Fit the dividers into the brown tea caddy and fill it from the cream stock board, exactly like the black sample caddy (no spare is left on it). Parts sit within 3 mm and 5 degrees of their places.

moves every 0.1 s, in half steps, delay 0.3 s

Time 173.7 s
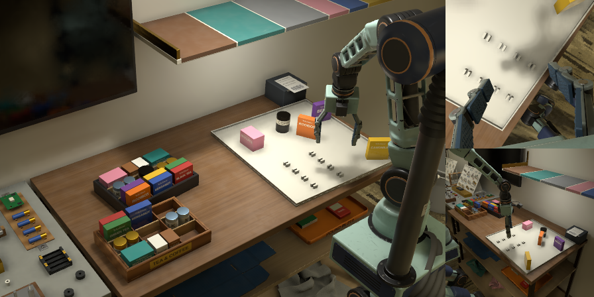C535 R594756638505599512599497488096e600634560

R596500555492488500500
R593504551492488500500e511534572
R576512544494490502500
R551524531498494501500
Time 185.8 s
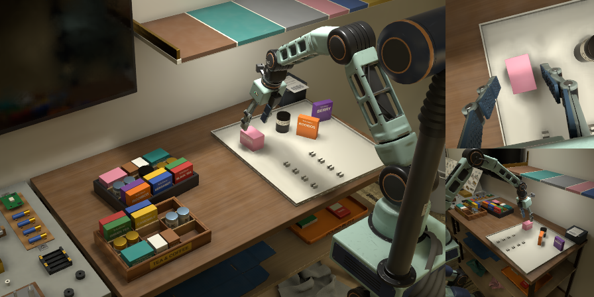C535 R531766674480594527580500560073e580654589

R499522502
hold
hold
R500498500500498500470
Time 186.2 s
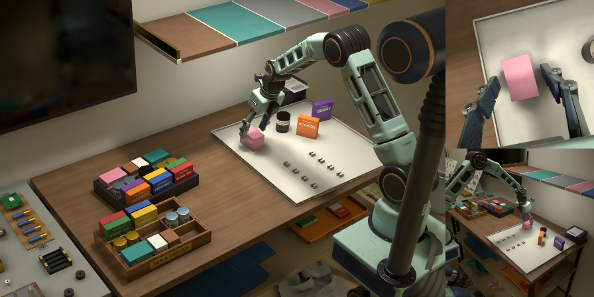C535 R530775675479594527580500560073e578658592

hold
hold
hold
hold
hold
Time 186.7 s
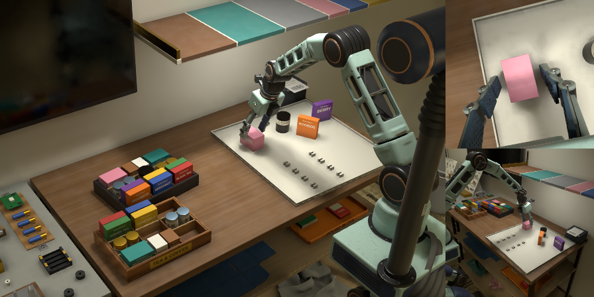C535 R530775675479594527579500561065e578658593

R500496500
R500472500
R498448492500498500500
R488446462500486500500
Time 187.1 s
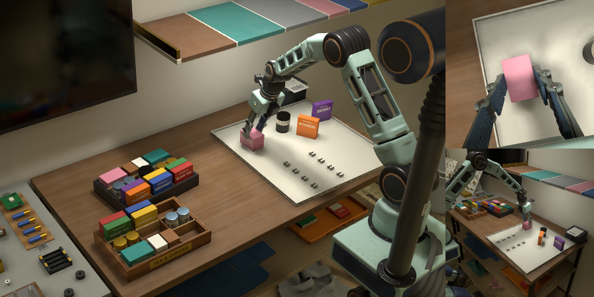C535 R530775675479594527579500561046e578658593

R477458430500474500500
R473474412500466500500
R472484408499462498500
R472490408499462498500
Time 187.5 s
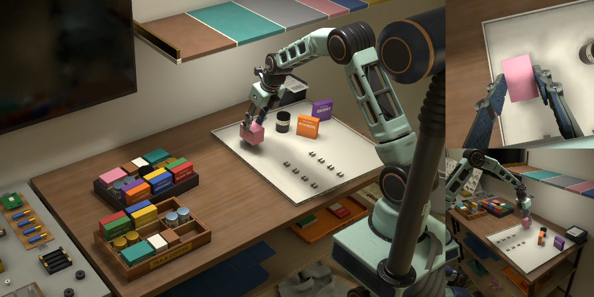C535 R529766672478594527576500564046e581653588

R471490411498462499500
R472490412498462501500e515482473
R472492414498464501500
R472492412498462499500
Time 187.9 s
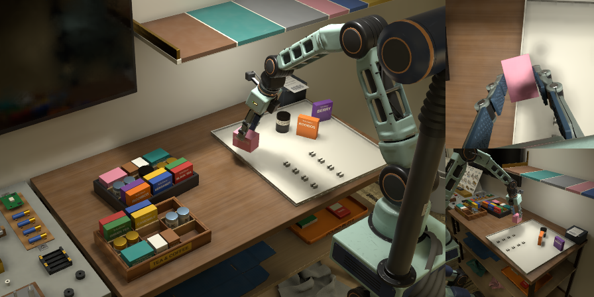C535 R523762652472594521557499582046e586645580

R474490414499462498500
R475490416500464500500
R473490416498462501500
R473492416498462499500
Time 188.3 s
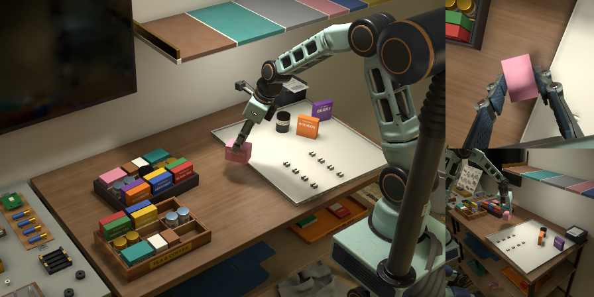C535 R517760633468594511531499595046e589642574

R473492416498462501500
R474492414500464500500
R474490414500462500500
R472490412498462501500
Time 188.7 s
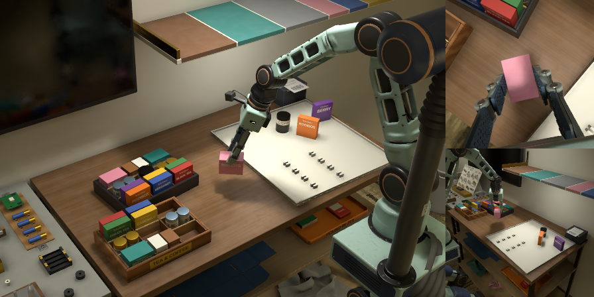C535 R511758614466594502503499600046e591639570

R473490412498462499500
R470492409499464498500
R466494408500464500500
R459504406498466501500
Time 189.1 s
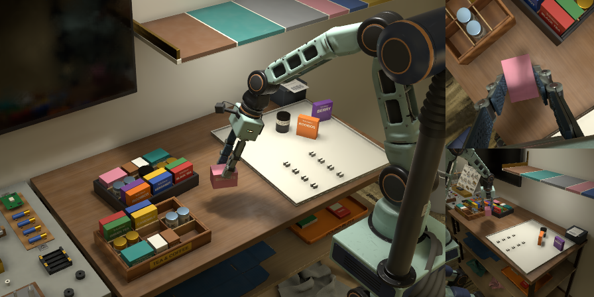C535 R506756595467594492474499597046e591638567

R451514408498472501500
R442524417500480500500
R439532429500488500500
R447534447498494501500
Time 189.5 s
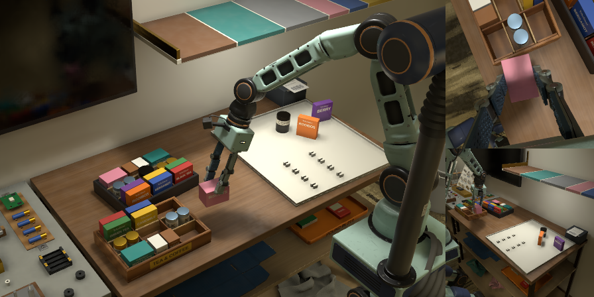C535 R498755575471594483449500586046e587639565

R463528467499498502500
R481514485
R493504496
hold
